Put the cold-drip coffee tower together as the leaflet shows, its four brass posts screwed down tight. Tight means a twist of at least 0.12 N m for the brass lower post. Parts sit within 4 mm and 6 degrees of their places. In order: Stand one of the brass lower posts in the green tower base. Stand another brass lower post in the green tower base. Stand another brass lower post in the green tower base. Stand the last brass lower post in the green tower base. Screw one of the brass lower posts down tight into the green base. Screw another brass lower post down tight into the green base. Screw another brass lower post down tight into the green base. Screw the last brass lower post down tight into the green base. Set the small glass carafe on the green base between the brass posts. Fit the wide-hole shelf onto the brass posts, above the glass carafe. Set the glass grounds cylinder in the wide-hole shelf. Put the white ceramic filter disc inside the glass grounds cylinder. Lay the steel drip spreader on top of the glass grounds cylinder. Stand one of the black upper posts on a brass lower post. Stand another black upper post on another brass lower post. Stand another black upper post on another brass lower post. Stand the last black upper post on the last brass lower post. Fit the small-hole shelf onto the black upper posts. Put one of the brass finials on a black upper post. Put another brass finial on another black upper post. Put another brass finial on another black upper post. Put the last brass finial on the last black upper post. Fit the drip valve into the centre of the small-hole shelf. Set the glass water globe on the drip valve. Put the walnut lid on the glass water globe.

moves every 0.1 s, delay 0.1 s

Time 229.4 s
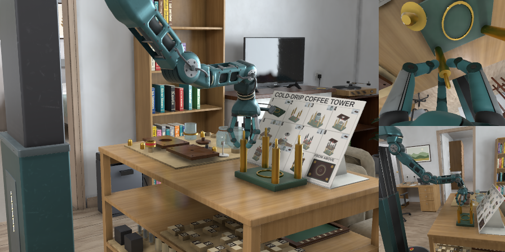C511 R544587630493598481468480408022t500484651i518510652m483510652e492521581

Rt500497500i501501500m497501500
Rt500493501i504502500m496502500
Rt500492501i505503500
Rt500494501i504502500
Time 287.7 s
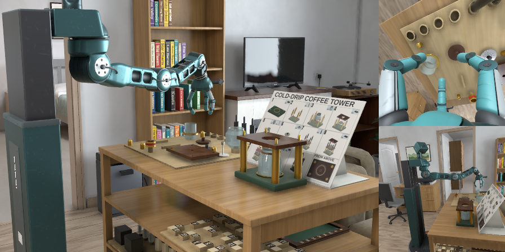C511 R509581774505600507469508405073t500455653i538522652m462522653e464539701

R477515517
R489510508
hold
hold
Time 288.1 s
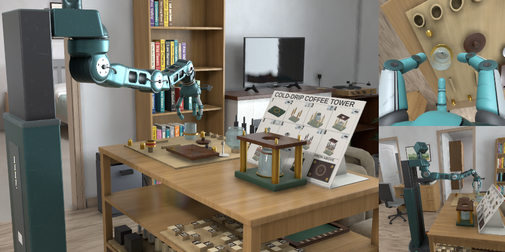C511 R500586781505600507470508405073t500455653i538522652m462522653e460540703

R500500500
hold
hold
hold
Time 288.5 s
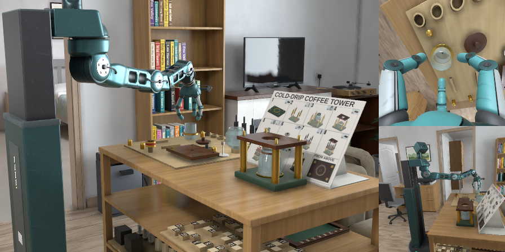C511 R500587781505600507470509405073t500455653i538522652m462522653e460540703

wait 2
R499502501500499500500
R497505502
R497511502
R498517501
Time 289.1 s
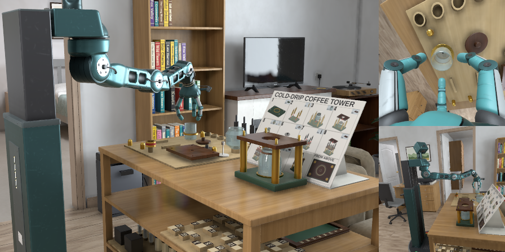C511 R500587781505600508470509405073t500455653i538522652m462522653e460540703

R499521500
R500521500t500503500i498499500m503499500
R500515500t500509500i493496500m507496500
R500508500t500512500i490494500m511494500
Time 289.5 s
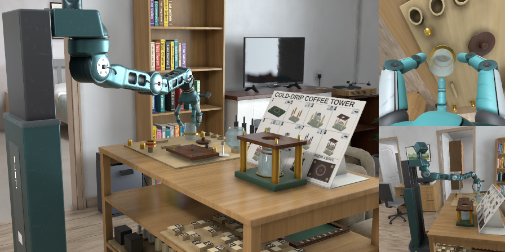C511 R499596781504600507470508405071t500456653i538522652m463522653e459542703

Rt500512500i490494500m511494500
Rt500503499i497498499m504498499
Rt500508497i490494497m511494496
Rt500517493i480489491m521488490
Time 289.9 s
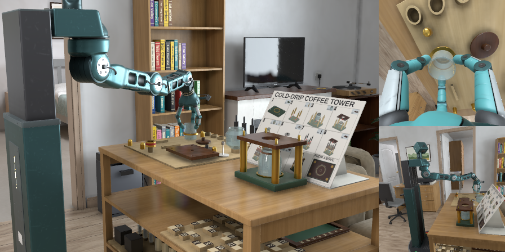C511 R499597781505600508470509405055t500464653i531518653m469518653e459543702

Rt500522492i474485488m527485487
Rt500521492
Ri476486489
hold
R500498500
R500493500
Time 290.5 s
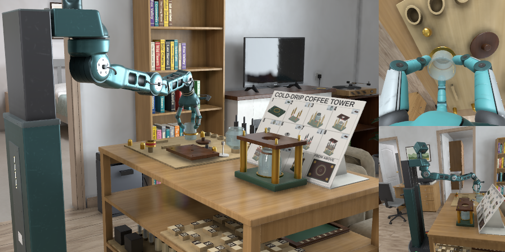C511 R499597781505600508470509405051t500466652i529517652m470517652e459543702

R500484500
R500471500
R501459499
R508454494500501500500
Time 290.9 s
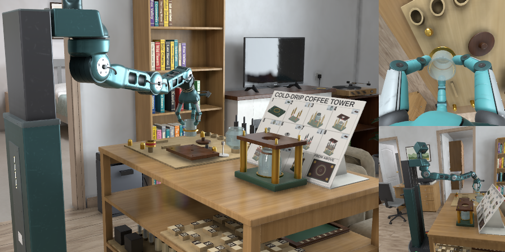C511 R499589781505600508470509405051t500466652i529517652m470517652e459540703

R518457486499502500500
R532464475499504500500
R542471465500505500500
R548476458500506500500
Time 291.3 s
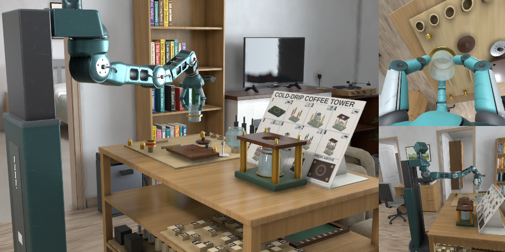C511 R506574776505600507468508406051t500466652i529517652m470517652e463535701

R549479454500507500500
R548479451499508500500
R545479450499507501500
R543478448499507500500
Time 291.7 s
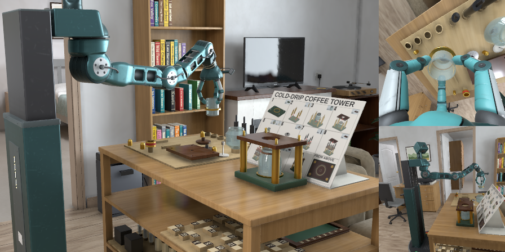C511 R526565757506600507459508409051t500466652i529517652m470517652e475536693

R540478446500507500500
R537479445500507500500
R535479445500507500500
R532480446499507500500
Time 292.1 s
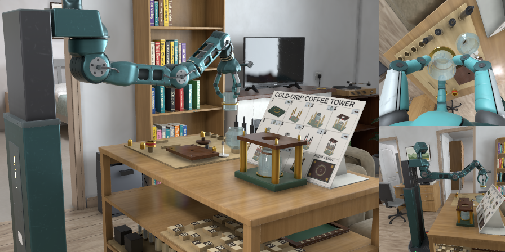C511 R545555733506600506449508415051t500466652i529517652m470517652e488533679

R529480446499506500500
R526481444499506501500m525484488
R524481441500507500500m525484488
R523486438500508500500m525484488
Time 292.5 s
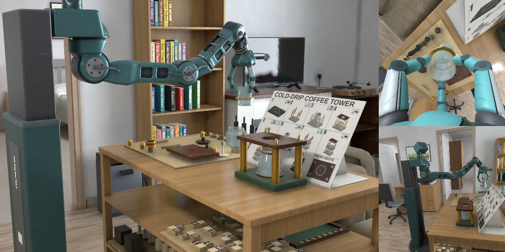C511 R556547710506600505441507420051t500466652i529517652m470517652e495529667

R521492436500508500500m525484488
R518500433499508501500m525484488
R515506431499507501500m525484488
R512510430500507500500m525484488
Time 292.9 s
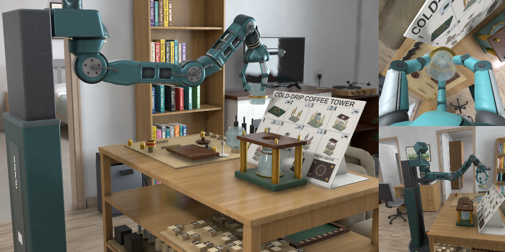C511 R564545682506600504432507427051t500466652i529517652m470517652e501532651

R509510430500508500500m525484488
R505511431500508500500m525484488
R502510431499508500500m525484488
R498511431499508501500m525484488
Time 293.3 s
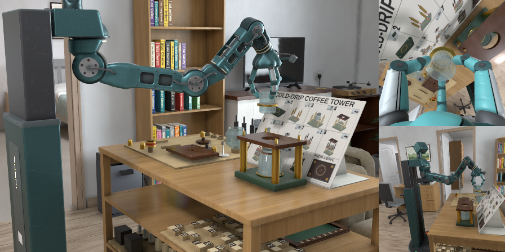C511 R568549657507600504426508434051t500466652i529517652m470517652e502537638

R495510433500508501500m525483488
R493512440500507500500m525483488
R493512448500506500500m525483488
R494511465499504501500m525483488
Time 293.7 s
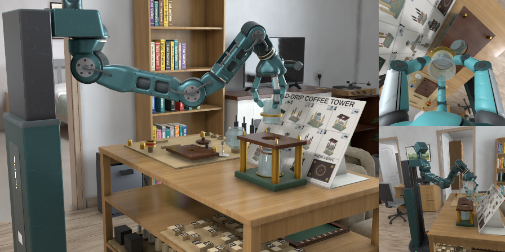C511 R566554627507600503418507443051t500466652i529517652m470517652e500545619

R496508480499503500500m525483488
R498505493m525483488
Rm525483488
Rm525483488
